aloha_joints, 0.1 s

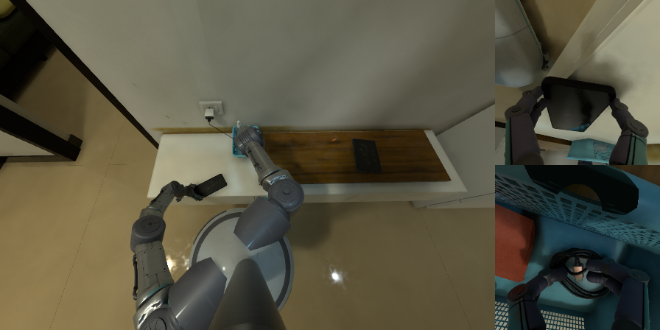R joints 81 20 -22 51 -137 38 -30, 340 -383 3, 0 0 -100, -92 38 0, 18, tips 0 -15 83, 8 13 83, -8 13 84. L joints 72 -4 47 43 -36 -41 -169, 355 -31 14, -13 -41 -91, 98 -21 -4, 69, tips 0 41 96, 8 -41 97, -8 -37 97. Torso joints 25. Camera 22 -43 831, 29 -30 -91, -72 -69 0
[1.263, -0.073, 0.814, 0.754, -0.624, -0.718, -2.957, 0.83, 0.000, 0.041, 0.096, 0.008, -0.041, 0.097, -0.008, -0.037, 0.097, 1.412, 0.345, -0.385, 0.895, -2.388, 0.659, -0.524, 0.21, 0.000, -0.015, 0.083, 0.008, 0.013, 0.083, -0.008, 0.013, 0.084, 0.025]

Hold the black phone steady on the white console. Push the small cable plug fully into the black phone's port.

[1.262, -0.075, 0.813, 0.753, -0.625, -0.716, -2.957, 0.65, 0.000, 0.007, 0.092, 0.008, -0.011, 0.095, -0.008, -0.012, 0.096, 1.396, 0.346, -0.383, 0.875, -2.387, 0.664, -0.517, 0.16, 0.000, -0.011, 0.082, 0.008, 0.012, 0.084, -0.008, 0.010, 0.083, 0.025]
